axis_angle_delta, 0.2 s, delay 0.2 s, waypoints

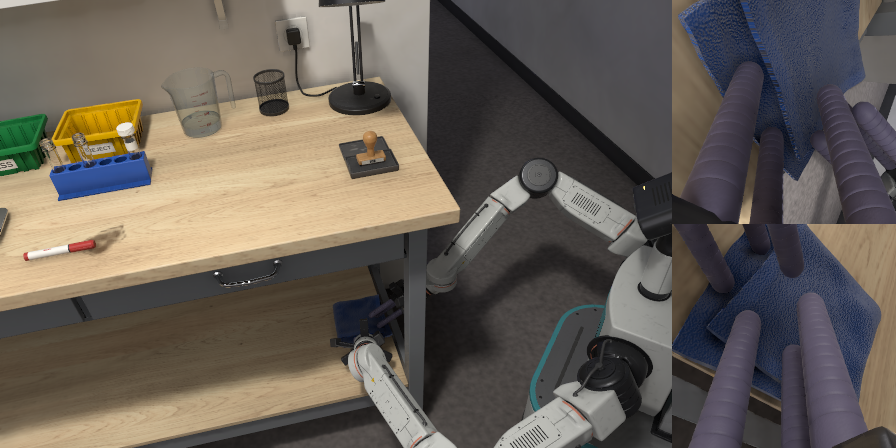R 715 175 293, 60 58 -56, 40 39 83, 30. L 723 234 274, 49 -67 -56, 33 -45 83, 43. Camera 97 1112 1605, 48 -61 -64, -83 -56 -9

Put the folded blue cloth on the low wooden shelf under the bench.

right position: 0.3 0.2 -1.7; rotation: 0.50 -0.67 0.55 0.7
left position: -0.1 -0.1 -0.2; rotation: 0.04 0.91 -0.41 0.4; gripper: 4.3
